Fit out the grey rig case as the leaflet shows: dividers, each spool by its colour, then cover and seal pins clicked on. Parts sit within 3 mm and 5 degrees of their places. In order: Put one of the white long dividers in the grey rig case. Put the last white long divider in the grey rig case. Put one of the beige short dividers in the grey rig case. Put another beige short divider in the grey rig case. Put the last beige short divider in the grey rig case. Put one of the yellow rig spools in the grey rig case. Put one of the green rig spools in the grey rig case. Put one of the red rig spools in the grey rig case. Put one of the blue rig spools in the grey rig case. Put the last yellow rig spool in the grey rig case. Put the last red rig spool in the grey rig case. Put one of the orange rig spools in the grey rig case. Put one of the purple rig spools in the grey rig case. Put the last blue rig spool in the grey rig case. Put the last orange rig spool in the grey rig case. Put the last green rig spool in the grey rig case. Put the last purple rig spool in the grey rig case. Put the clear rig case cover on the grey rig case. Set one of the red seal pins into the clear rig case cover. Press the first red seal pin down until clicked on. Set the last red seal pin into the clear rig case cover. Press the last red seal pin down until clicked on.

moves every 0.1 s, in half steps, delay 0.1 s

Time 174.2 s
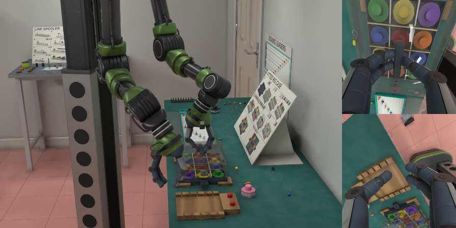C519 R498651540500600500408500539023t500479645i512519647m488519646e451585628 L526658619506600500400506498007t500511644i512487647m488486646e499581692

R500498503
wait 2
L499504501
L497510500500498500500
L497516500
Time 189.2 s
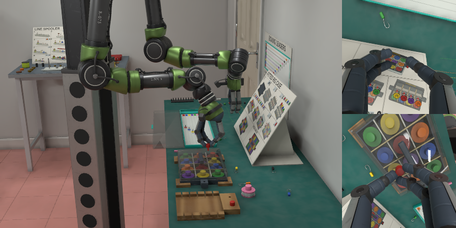C519 R533654624494600498408496539001t500489644i512514647m488501643e438584608 L567651707500600500488500599023t500521645i512480647m488480646e488586719

R469540631501478504500
R475548605501482504500
R481554573503488503500
R487550546503492503500
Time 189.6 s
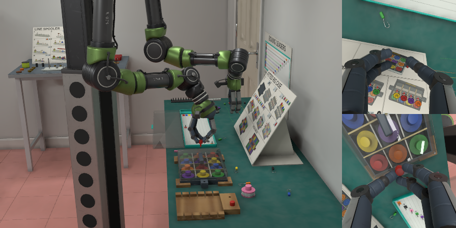C519 R528660645492600496404494527002t500489644i512514647m488501643e445585605 L567651707500600500488500599023t500521645i512480647m488480646e488586719

hold
hold
hold
R499502501
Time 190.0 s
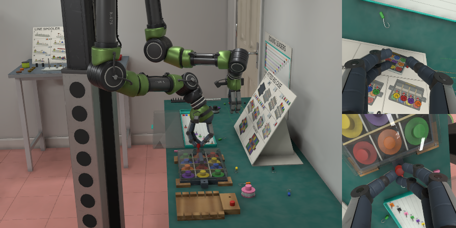C519 R526666651491600497403492524002t500489644i512514647m488501643e448586607 L567651707500600500488500599023t500521645i512480647m488480646e488586719

hold
hold
hold
R499502501
hold
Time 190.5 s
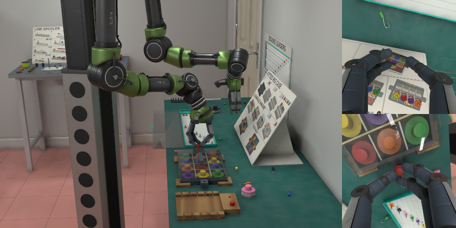C519 R526667651491600497403492524002t500489644i512514647m488501643e448586607 L567651707500600500488500599023t500521645i512480647m488480646e488586719

R497504500
R497506500
R497508500
R499510501
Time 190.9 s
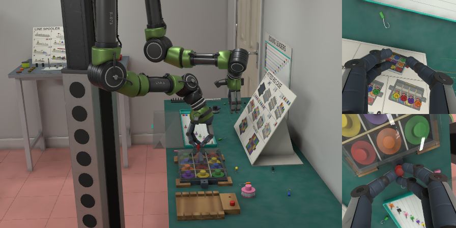C519 R526667651491600497403492524002t500489644i512514647m488501643e448586607 L567651707500600500488500599023t500521645i512480647m488480646e488586719

R500512500i500488495
R500512500
R499512499
hold
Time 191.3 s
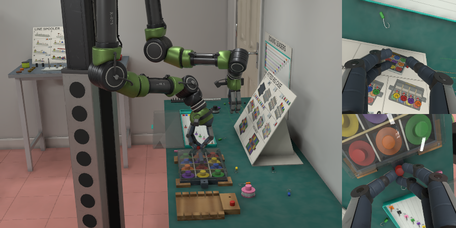C519 R526669651491600497403492524002t500489644i512513647m488501643e449586607 L567651707500600500488500599023t500521645i512480647m488480646e488586719

hold
hold
hold
R497506500t500512495i500484493m500495498
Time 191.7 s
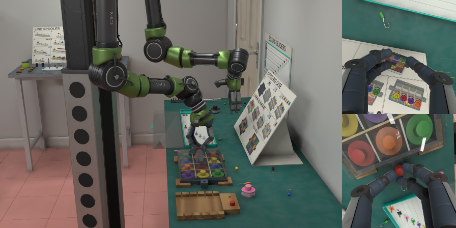C519 R526670651491600497403492524001t500489644i512513646m488501643e449586608 L567651707500600500488500599023t500521645i512480647m488480646e488586719

R496510498t500516493i500480491m500492496
R496514498
R496512498
R496514498i500479491
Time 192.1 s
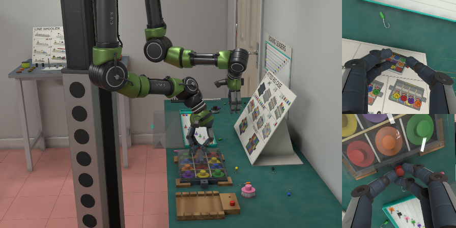C519 R526671651491600497403492524000t500490644i512513646m488498642e449586608 L567651707500600500488500599023t500521645i512480647m488480646e488586719

R494514500
R495514497
hold
R496504498
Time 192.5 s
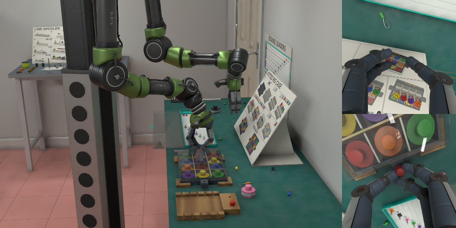C519 R526671651491600497403492524000t500490644i512513646m488497642e449586608 L566651707500600500488500599023t500521645i512480647m488480646e488586719

R496496498t500511495i500484493m500496498
R497492500t500504498i500494498m500499499
Rt500499500i500501500m500501500
Rt500498500i500502500m500502500
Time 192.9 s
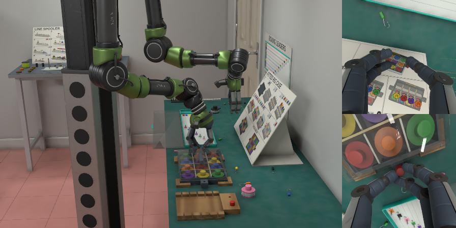C519 R526672651491600497403492524000t500489644i512514647m488497642e449586608 L567651707500600500488500599023t500521645i512480647m488480646e488586719

R497496500500500500500t500497500i500503500m500504501
Rt500497499i500504499m500505500
Rt500493501i500505500m500515503
Rt500493501i500502500m500515504
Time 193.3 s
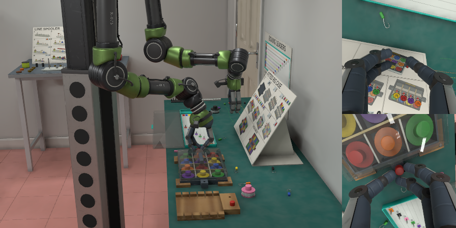C519 R526671651491600497403492524006t500486644i512517647m488501642e449586608 L566651707500600500488500599023t500521645i512480647m488480646e488586719

Rt500496501m500514504
hold
R499496501m500505501
R499488501502500496500
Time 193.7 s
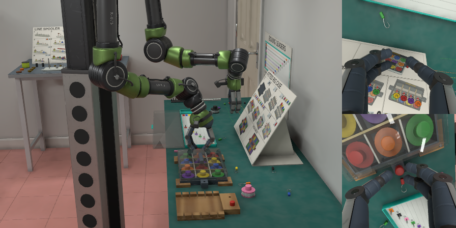C519 R526671651491600497403492524020t500480645i512519647m488516646e449586608 L567651707500600500488500599023t500521645i512480647m488480646e488586719

R497478500504500489500t500500501
R496470498505500485500
R494468500504500483500
R483476499502500487500
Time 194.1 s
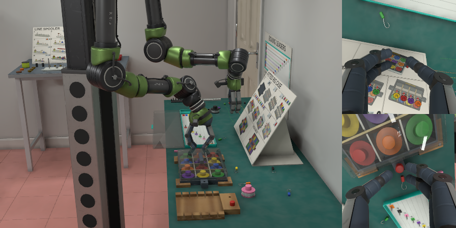C519 R526668651495600499403495524021t500480646i512519647m488518646e447586606 L567651707500600500488500599023t500521645i512480647m488480646e488586719

R473486500502500493500
R466496498
R467502499
R476508500
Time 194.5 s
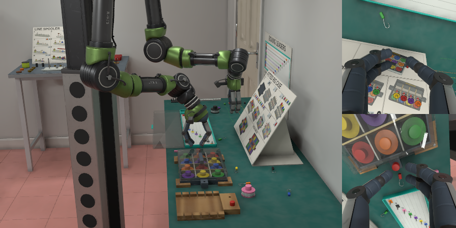C519 R523665651500600500403500524021t500480646i512519647m488518646e443585602 L566651707500600500488500599023t500521645i512480647m488480646e488586719

R487512501
R493514501
R497516500
R497516500
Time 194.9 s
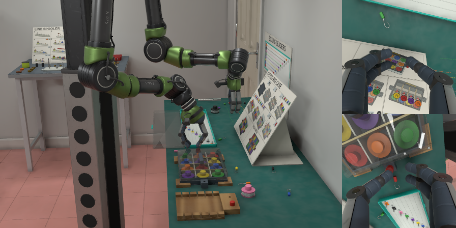C519 R521667651500600500403500524021t500480646i512519647m488518646e442584600 L567651707500600500488500599023t500521645i512480647m488480646e488586719

R497514500
R494516500t500499500
R493518498
R493520498
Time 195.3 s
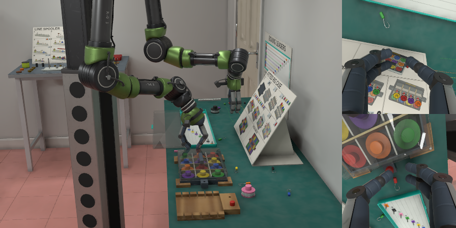C519 R521669651501600500403501524021t500481645i512519647m488518646e442584601 L567651707500600500488500599023t500521645i512480647m488480646e488586719

R492522499
R492522499t500498501
hold
Rt500497502
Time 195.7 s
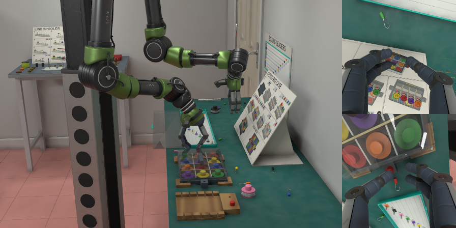C519 R521669651502600500403502524021t500481644i512519647m488518646e443584601 L566651707500600500488500599023t500521645i512480647m488480646e488586719

hold
Rt500497503
hold
R494500500501500504500t500497504
R497468500500500500500
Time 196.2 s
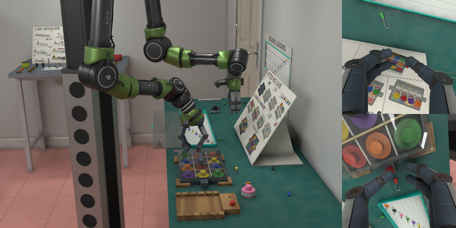C519 R521669651503600500403503524021t500481644i512519647m488518646e443584601 L566651707500600500488500599023t500521645i512480647m488480646e488586719

R501438501t500496503m500501500
R504416502t500499500
R500424500t500501498
R497452500t500502498
